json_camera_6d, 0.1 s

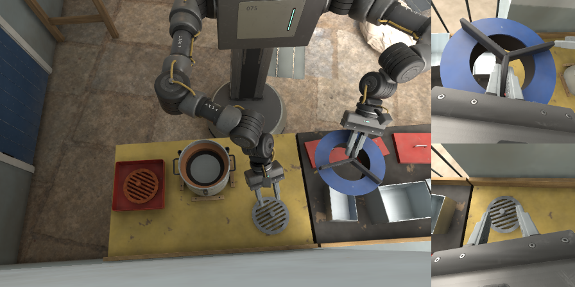R 172 178 884, 25 85 47, -94 33 -9, 46. L 421 27 848, -18 92 35, -96 -24 12, 10. Base. Camera 1065, -3 -35 -94
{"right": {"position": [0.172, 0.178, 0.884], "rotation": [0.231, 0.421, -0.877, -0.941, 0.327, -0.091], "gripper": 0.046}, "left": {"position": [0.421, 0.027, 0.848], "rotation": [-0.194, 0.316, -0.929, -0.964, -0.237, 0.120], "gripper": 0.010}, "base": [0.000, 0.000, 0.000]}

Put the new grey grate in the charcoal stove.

{"right": {"position": [0.190, 0.195, 0.922], "rotation": [0.237, 0.411, -0.880, -0.936, 0.339, -0.094], "gripper": 0.046}, "left": {"position": [0.420, 0.026, 0.847], "rotation": [-0.193, 0.308, -0.932, -0.964, -0.237, 0.121], "gripper": 0.000}, "base": [0.000, 0.000, 0.000]}
